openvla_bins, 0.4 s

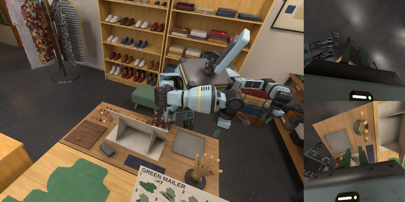R 322 161 745, -10 79 61, -40 53 -75, 23. L 814 140 1063, -10 80 59, 24 60 -76, 23. Base. Camera 1703, 10 -79 -60

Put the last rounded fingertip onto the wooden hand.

done
